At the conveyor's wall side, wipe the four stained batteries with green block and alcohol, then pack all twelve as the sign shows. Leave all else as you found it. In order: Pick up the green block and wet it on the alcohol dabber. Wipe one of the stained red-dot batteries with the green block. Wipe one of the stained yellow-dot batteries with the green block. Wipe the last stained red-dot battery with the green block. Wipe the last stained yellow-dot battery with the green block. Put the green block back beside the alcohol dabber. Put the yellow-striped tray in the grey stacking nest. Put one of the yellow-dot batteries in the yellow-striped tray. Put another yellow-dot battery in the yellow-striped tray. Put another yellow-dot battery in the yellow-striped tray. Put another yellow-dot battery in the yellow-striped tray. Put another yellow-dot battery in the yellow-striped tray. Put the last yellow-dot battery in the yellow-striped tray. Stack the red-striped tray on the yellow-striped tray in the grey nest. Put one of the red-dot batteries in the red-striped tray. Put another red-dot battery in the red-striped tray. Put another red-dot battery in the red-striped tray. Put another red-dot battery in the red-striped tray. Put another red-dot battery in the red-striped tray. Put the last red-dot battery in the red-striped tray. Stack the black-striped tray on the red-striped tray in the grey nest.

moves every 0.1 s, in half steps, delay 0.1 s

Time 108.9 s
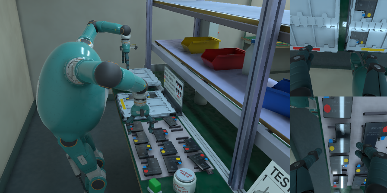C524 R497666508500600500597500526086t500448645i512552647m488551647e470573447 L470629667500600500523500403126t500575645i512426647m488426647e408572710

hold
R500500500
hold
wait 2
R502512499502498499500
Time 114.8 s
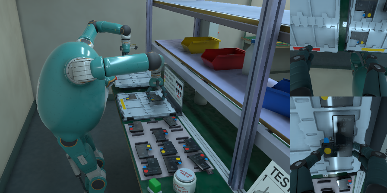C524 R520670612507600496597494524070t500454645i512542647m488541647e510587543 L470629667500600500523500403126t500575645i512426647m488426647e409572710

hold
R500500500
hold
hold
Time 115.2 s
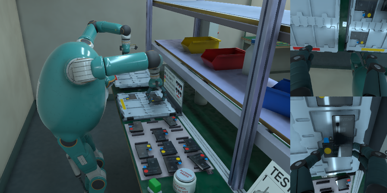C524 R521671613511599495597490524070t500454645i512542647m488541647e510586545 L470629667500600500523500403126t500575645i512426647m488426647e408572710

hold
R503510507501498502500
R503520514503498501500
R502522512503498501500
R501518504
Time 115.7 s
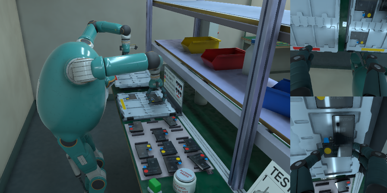C524 R521673614511599496596491525070t500454645i512542647m488541647e510588546 L470629667500600500523500403126t500575645i512426647m488426647e408572710

R501510502
R499504503
hold
hold
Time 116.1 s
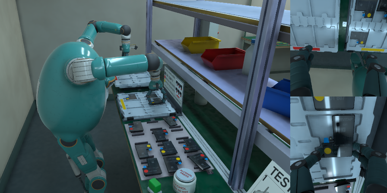C524 R521675615510599496596491525070t500454645i512542647m488541647e509590547 L470629667500600500523500403126t500575645i512426647m488426647e408572710

Rt500507500i500494500m500494500
Rt500502500i500498500m500498500
Rt500499500i500501500m500501500
Rt500498500i500502500m500502500
Rt500497500i500504500m500504500
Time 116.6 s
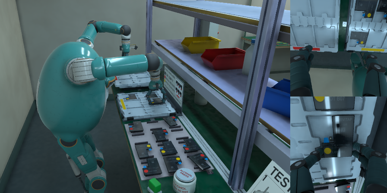C524 R521675615510599496596491525072t500453645i512542647m488542647e509590547 L470629667500600500523500403126t500575645i512426647m488426647e408572710

Rt500496500i500505500m500505500
Rt500493500i500510500m500508500
Rt500493500m500506500
Ri500504500
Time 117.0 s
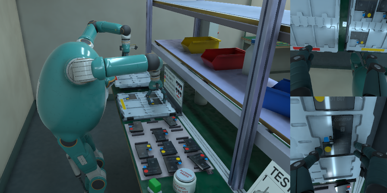C524 R521675615510599496596491525083t500449645i512549647m488549647e509590547 L470629667500600500523500403126t500575645i512426647m488426647e408572710

Rt500495500
R498502501t500495500
hold
R497500499
R497486499501500504500
R497470497504498509500
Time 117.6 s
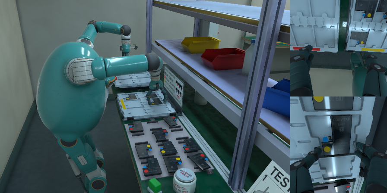C524 R521675615510599496596491525087t500447646i512552647m488551647e509590547 L470629667500600500523500403126t500575645i512426647m488426647e408572710

R496454484505488513500
R495452464504474516500t500502500
R489470427502448510500t500504500
R483490395500424504500e519478394
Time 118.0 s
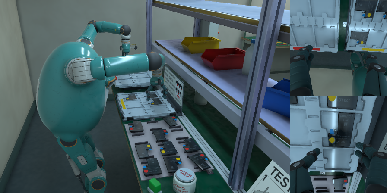C524 R520666610501600500592499539090t500444645i512552647m488551647e512587539 L470629667500600500523500403126t500575645i512426647m488426647e408572710

R479500377499412503500e513478384
R478500376498410501500
R476502376498410501500t500501500
R477500378498408501500
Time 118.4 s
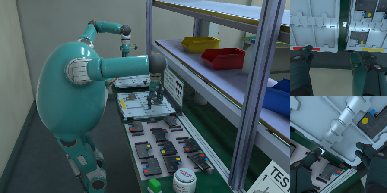C524 R516665584501600500550499586087t500447645i512552647m488551647e514583515 L470629667500600500523500403126t500575645i512426647m488426647e408572710

R478500376498408501500e473484386
R478502376498408501500
R476502376498408501500
R476502376496408501500
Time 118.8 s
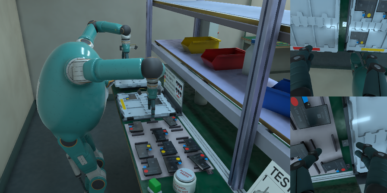C524 R512665557501600501485499599086t500448645i512552647m488551647e509580489 L470629667500600500523500403126t500575645i512426647m488426647e408572710

R479500377498408501500
R479500377498408501500
R478500376498408501500e409480402
R477500378498408501500e400478412
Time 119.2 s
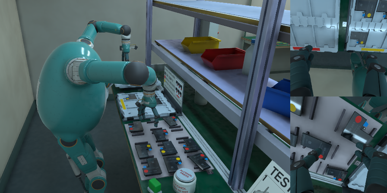C524 R507665530501600501426500567086t500448645i512552647m488551647e494577465 L470629667500600500523500403126t500575645i512426647m488426647e408572710

R478500382498412501500
R481500388498416501500
R482502396498422501500
R483502406500428500500
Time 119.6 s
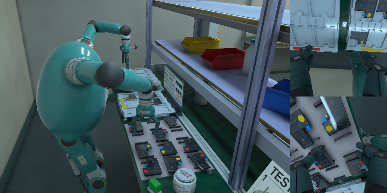C524 R503666505500600500401500510086t500448645i512552647m488551647e472573448 L470629667500600500523500403126t500575645i512426647m488426647e408572710

R489508433500448500500
R494516462498470501500
R499514485498486501500
R500506496
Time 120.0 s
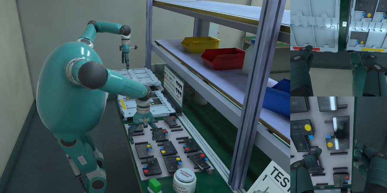C524 R501668493499600500402500478086t500448645i512552647m488551647e458572442 L470629667500600500523500403126t500575645i512426647m488426647e408572710

hold
hold
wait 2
R503514501498500501500
R504526500496498501500
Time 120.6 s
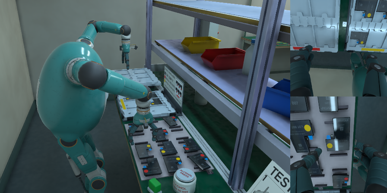C524 R501668492500600500403500477086t500448645i512552647m488551647e458572442 L470629667500600500523500403126t500575645i512426647m488426647e408572710

R504530500
R503528501
R500526500
R499522498
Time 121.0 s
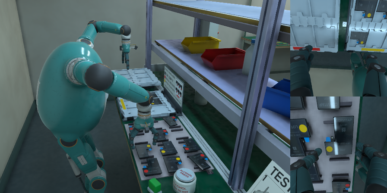C524 R502675493499600498403498476086t500448645i512552647m488551647e463574444 L470629667500600500523500403126t500575645i512426647m488426647e408572710

R500514500
hold
hold
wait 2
Rt500505500i500495500m500495500
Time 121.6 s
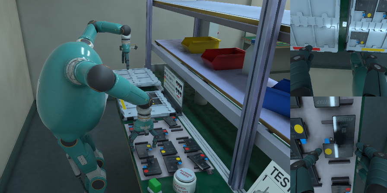C524 R501677493499600498403499476086t500448645i512552647m488551647e465575444 L470629667500600500523500403126t500575645i512426647m488426647e408572710

hold
Ri500495500
Rt500502500i500495500m500495500
Rt500502500i500495500m500495500
Ri500495500m500495500
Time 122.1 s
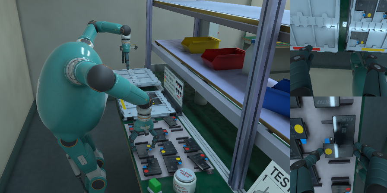C524 R501677493499600499403499476076t500452645i512546647m488546647e465575444 L470629667500600500523500403126t500575645i512426647m488426647e408572710

Rt500503500i500495500m500495500
Rt500499500i500495500m500500499
Rt500503500i500498500m500498500
Rt500507500i500497500m500496500
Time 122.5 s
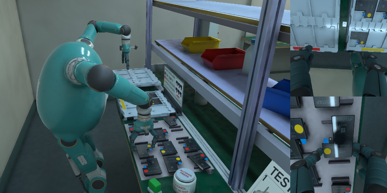C524 R501677493499600499403499476073t500452645i512542647m488542646e465575444 L470629667500600500523500403126t500575645i512426647m488426647e408572710

Rt500511500i500495500m500493500
Rt500509500
Rt500510499i500492499m500492499
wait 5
R500490500
R500474500
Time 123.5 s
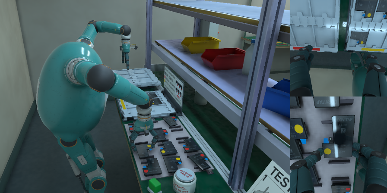C524 R501677493499600499403499476070t500454645i512542647m488541646e465575444 L470629667500600500523500403126t500575645i512426647m488426647e408572710

R498460507501504502500
R496456519501512502500
R495464543498534501500
R489482573498560501500
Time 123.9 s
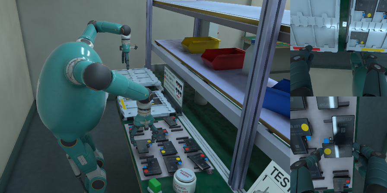C524 R501670494498600499402498480070t500454645i512542647m488541646e462573443 L470629667500600500523500403126t500575645i512426647m488426647e408572710

R486496593500576500500e575510533
R487500599500582500500e586508546
R487498601500584500500
R485502602500584500500
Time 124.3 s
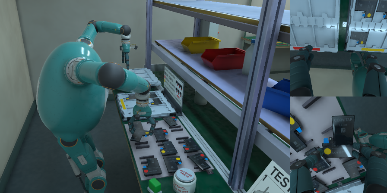C524 R499667512498600499405498531070t500454645i512542647m488541646e476574450 L470628667500600500523500403126t500575645i512426647m488426647e408572710

R485498602502584499500
R484500603503586501500
R484500605502588499500
R485500606500588500500
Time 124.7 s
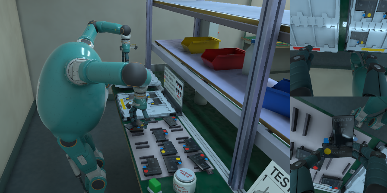C524 R495667534498600501440498580070t500454645i512542647m488541646e495578465 L470629667500600500523500403126t500575645i512426647m488426647e408572710

R485500611500592500500e565520608
R484500615502596499500e555518616
R484500620502598499500e546520621
R482502620502600499500e538526627
